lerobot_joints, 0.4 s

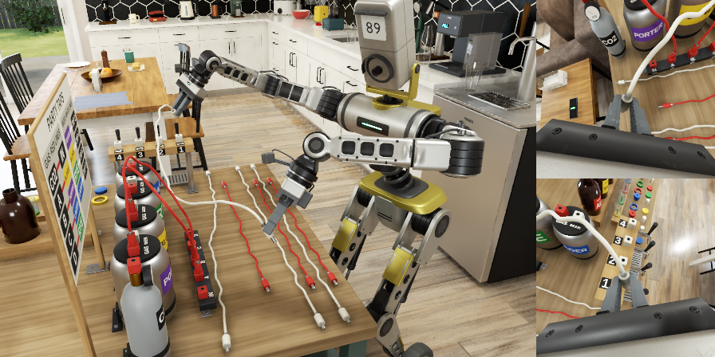R joints 120 89 -93 90 -106 81 -9, 450 -588 1073, 57 -26 -78, 3 -94 34, 16. L joints 109 33 -102 90 -103 64 11, 605 125 1006, 60 -9 -79, -64 -65 -41, 16. Torso joints 340. Base. Camera 1104 762 1535, -55 -70 -45, -78 62 -2
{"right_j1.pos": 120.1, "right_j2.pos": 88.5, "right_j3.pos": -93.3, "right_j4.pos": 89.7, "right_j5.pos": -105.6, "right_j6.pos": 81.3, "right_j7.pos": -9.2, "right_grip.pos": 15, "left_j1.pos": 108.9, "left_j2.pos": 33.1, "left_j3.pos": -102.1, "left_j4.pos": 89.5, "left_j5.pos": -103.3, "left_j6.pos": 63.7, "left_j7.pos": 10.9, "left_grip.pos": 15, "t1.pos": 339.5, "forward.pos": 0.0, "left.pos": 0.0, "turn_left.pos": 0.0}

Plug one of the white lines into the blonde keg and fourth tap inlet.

{"right_j1.pos": 117.1, "right_j2.pos": 81.0, "right_j3.pos": -99.5, "right_j4.pos": 79.8, "right_j5.pos": -110.1, "right_j6.pos": 62.5, "right_j7.pos": 7.7, "right_grip.pos": 0, "left_j1.pos": 108.7, "left_j2.pos": 30.4, "left_j3.pos": -100.6, "left_j4.pos": 93.5, "left_j5.pos": -114.9, "left_j6.pos": 62.5, "left_j7.pos": 36.4, "left_grip.pos": 0, "t1.pos": 341.6, "forward.pos": 0.0, "left.pos": 0.0, "turn_left.pos": 0.0}
